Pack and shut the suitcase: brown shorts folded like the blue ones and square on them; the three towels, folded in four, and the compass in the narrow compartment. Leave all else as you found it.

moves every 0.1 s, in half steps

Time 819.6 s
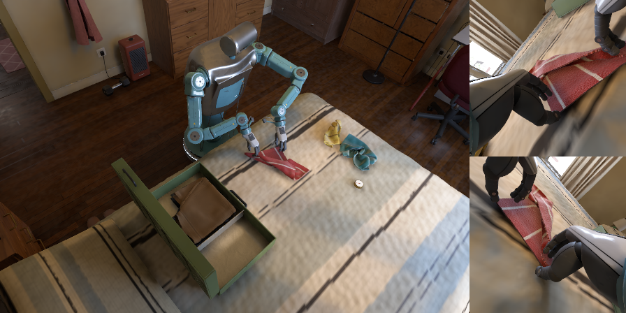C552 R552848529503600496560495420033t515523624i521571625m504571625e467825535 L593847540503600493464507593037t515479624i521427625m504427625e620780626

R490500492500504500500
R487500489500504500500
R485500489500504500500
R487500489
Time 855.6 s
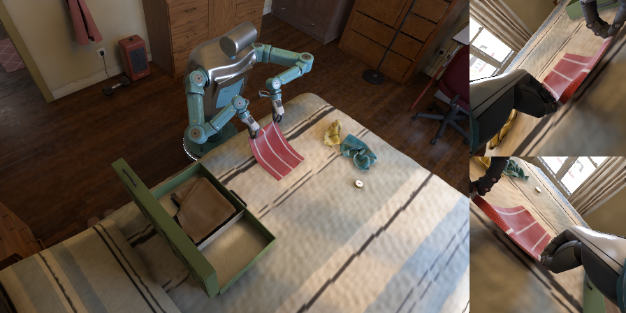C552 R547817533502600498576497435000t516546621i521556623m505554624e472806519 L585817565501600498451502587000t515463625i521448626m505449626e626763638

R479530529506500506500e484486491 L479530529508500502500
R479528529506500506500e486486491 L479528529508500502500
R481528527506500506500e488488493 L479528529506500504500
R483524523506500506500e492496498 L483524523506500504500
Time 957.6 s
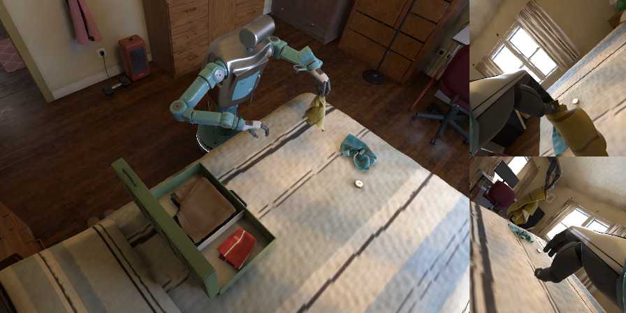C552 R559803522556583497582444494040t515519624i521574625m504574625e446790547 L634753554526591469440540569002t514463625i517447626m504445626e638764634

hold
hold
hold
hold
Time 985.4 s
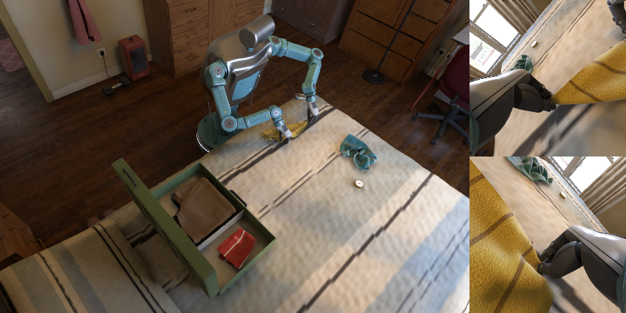C552 R603850553501600500573499432002t515531624i521547624m504548624e514815551 L648840593500600500446500584000t515457625i521447626m505457623e655783684

hold
Rt502518494i498488495
R498506500t502519494m501496498
Rt502520494m501495498
Ri495491496
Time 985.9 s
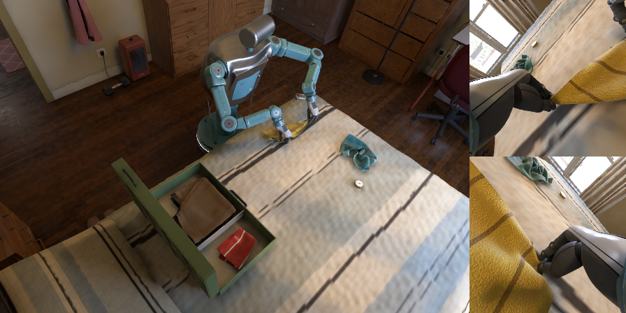C552 R603850553501600500573499432000t516532624i525544624m504547624e514815551 L648840593500600500446500584000t515457625i521447626m505457623e655783684

hold
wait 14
R500496500 L500496498
R500486500 L500492498
R502474498498500500500 L500488496498500500500
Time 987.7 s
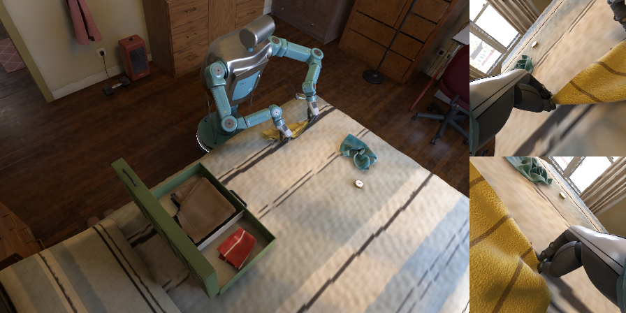C552 R603849553500600500573500432000t516532624i525544624m504547624e514814551 L648839593500600500446500584000t515457625i521447626m505457623e655782684

R502462498498500498500 L500486496496500498500
R502458498498500498500t501519494 L502484496
R502460498498500498500 L500486498
R502466500 L500488498498498500500
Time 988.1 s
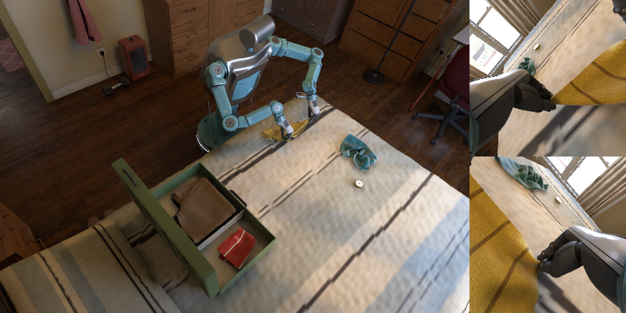C552 R603840553502600498573497432000t516533624i525544624m504546624e516812550 L648836592501600498446502584000t515457625i521447626m505457623e655781684

R502474500498500500500m501495498 L500490498
hold
R500496500
hold
hold
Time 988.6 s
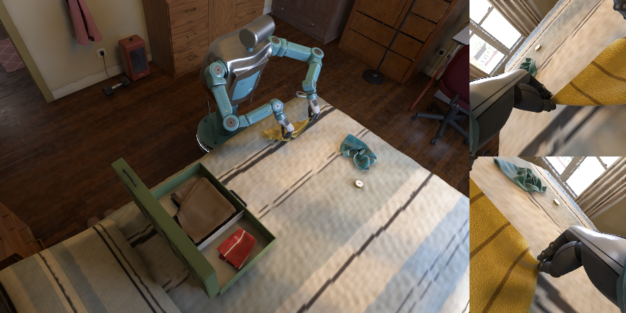C552 R603837552502600497573497432000t516533624i525544624m505546625e517811549 L648835592501600497445503584000t515457625i521447626m505457623e655781684

R500488498498500498500 L498488498498500498500
R498474496498500496500 L498476496496502496500
R496458494496500494500 L498462496494502496500
R494450494494500494500e501480484 L498454496492500496500
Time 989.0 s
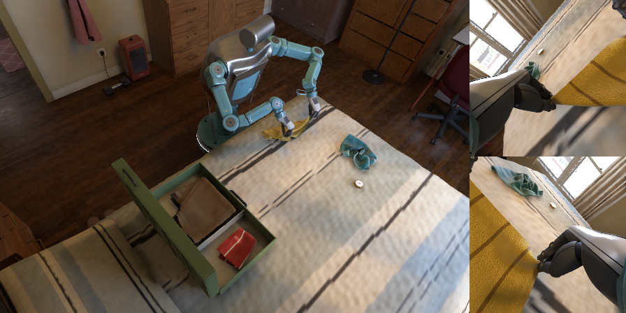C552 R603830551505600495573493432000t516533624i525544624m505546625e517810548 L648829591504600494446507584000t515457625i521447626m505457623e655780684

R496444494492500494500 L496448496492500494500
R496444496494500494500 L496448496492500494500
R496442494494500494500 L498448496492500494500
R494444492494500494500 L498448496492500494500e502478500
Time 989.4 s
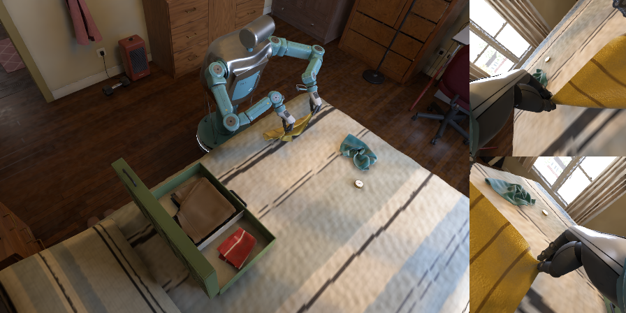C552 R602820550510599491572487432000t516533624i525544624m505546625e518805545 L648819590508599489446514583000t515457625i521447626m505457623e656777685

R496446490492500494500 L498448492492500496500e502476498
R497446486492500492500 L499450486492502496500
R499448482494498492500 L499450482492502496500
R501450478494498494500 L501450478492502494500
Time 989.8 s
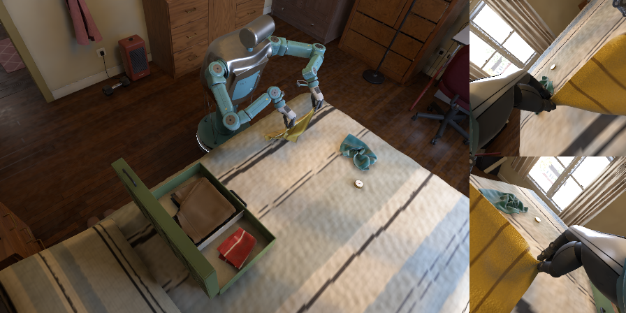C552 R602808547515598486572480433000t516533624i525544624m505546625e518801543 L648808587511598483448520583000t515457625i521447626m505457623e656773684

R501448476492498494500 L501448476490502494500
R501450474492498492500 L501450476490502494500
R499448474492498492500 L501450476490502496500
R499450476494498492500e495472484 L501450474490502496500
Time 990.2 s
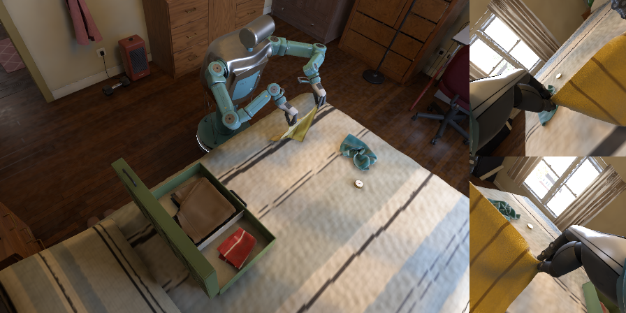C552 R602796541521596481571471436000t516533624i525544624m505546625e518796540 L648796581515596476450529582000t515457625i521447626m505457623e656770680

R501450476494498492500 L501450476490502494500
R501452474492498494500 L503450476492502494500e499478480
R504456468494498494500 L506454468492502496500e499478478
R508460460496500494500 L508462462494504498500
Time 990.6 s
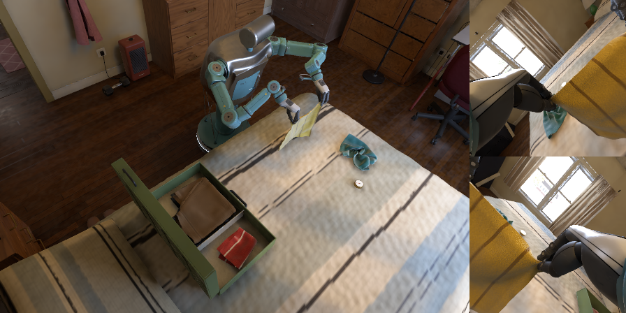C552 R603786535526594477571465438000t516533624i525544624m505546625e517790537 L649786575518594470452535581000t515457625i521447626m505457623e656766676

R510466456496500496500 L510466458494504498500
R510466456494500496500 L512466457494502496500
R510466456496500496500 L510466456494502496500
R510468456496500496500 L510468458494502498500
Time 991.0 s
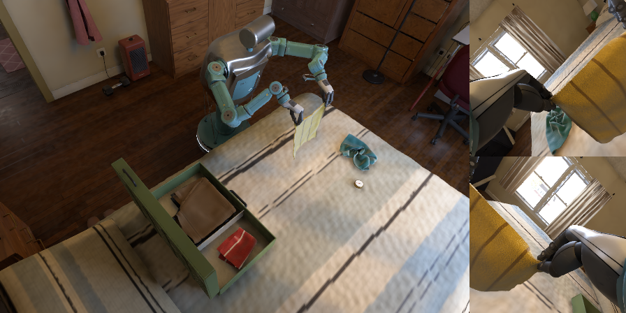C552 R605780526529593475570462439000t516533624i525544624m505546625e516786536 L651780566520592467455539580000t515457625i521447626m505457623e655764669

R508472464496500496500 L510472464496502498500
R505478474 L507478474496502498500
R503488486498500498500 L503488486
hold
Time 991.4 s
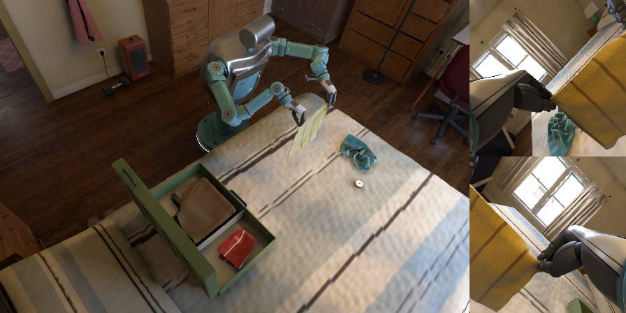C552 R606775521530591473569460440000t516533624i525544624m505546625e517784535 L653775561520591464456541580000t515457625i521447626m505457623e654762664

hold
L500500500
hold
hold
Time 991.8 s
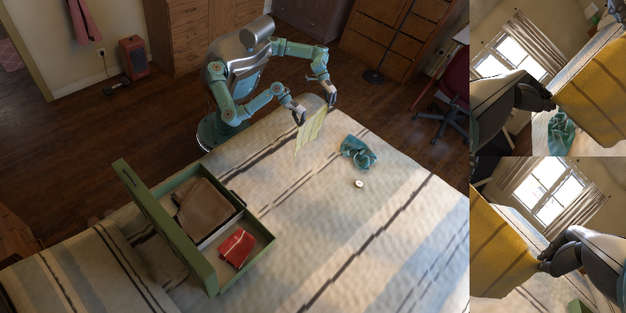C552 R606775521531591473569459440000t516533624i525544624m505546625e517784535 L653775560520591464456541580000t515457625i521447626m505457623e654763664

hold
hold
hold
hold
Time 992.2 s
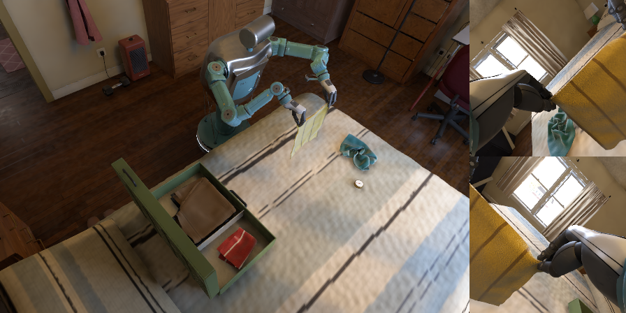C552 R606775521531591473569459440000t516533624i525544624m505546625e517784535 L653775560520591464456541580000t515457625i521447626m505457623e654763664

hold
hold
hold
hold
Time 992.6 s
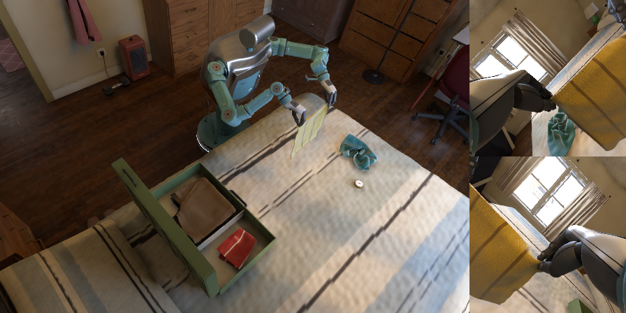C552 R606775521531591473569459440000t516533624i525544624m505546625e517784535 L653775561520591464456541580000t515457625i521447626m505457623e654763664

hold
hold
hold
hold
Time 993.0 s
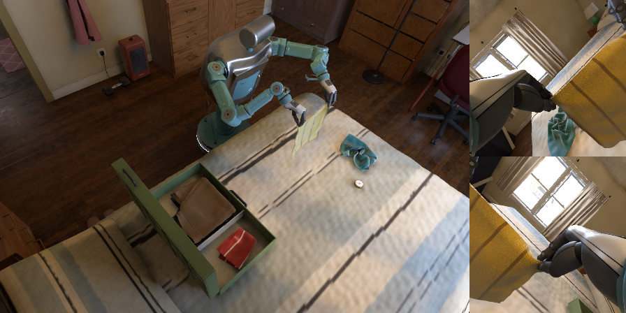C552 R606775521531591473569459440000t516533624i525544624m505546625e517784535 L653775561520591464456541580000t515457625i521447626m505457623e654763664

hold
hold
hold
hold
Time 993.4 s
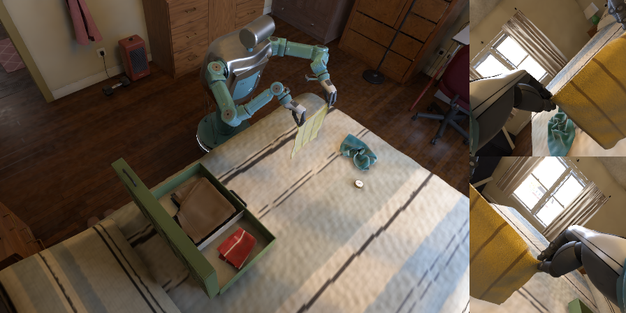C552 R606775521531591473569459440000t516533624i525544624m505546625e517784535 L653775561520591464456541580000t515457625i521447626m505457623e654763664

hold
hold
hold
hold
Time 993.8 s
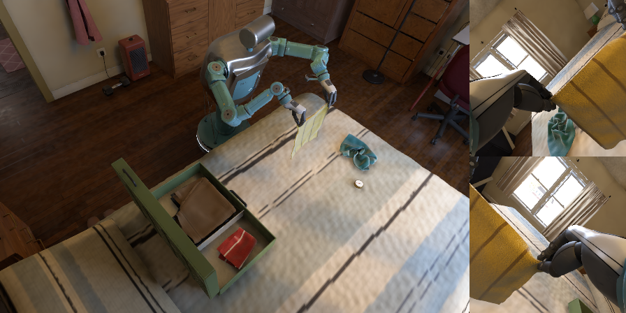C552 R606775521531591473569459440000t516533624i525544624m505546625e517784535 L653775561520591464456541580000t515457625i521447626m505457623e654763664

hold
hold
hold
hold
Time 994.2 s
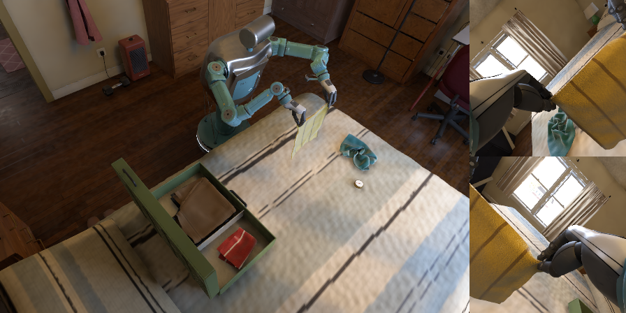C552 R606775521531591473569459440000t516533624i525544624m505546625e517784535 L653775561520591464456541580000t515457625i521447626m505457623e654763664

hold
hold
hold
hold
